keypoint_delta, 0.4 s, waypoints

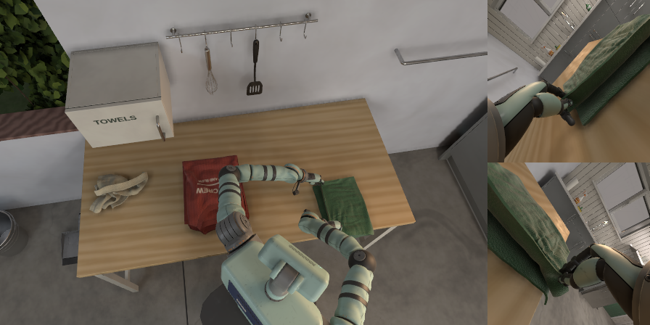R 414 1490 429, 29 95 -13, 95 -27 15, 0, tips 13 33 105, 19 44 106, 4 31 101. L 353 1503 666, 27 96 4, -95 28 -15, 0, tips 18 -58 97, 17 -67 105, 5 -27 98. Base. Camera 2335, 0 89 46, 100 0 0

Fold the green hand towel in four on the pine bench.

R499510500495501499495502499t505537477i494472484m500496497 L495507501495501497495502497t499484488i500519496 B500500500
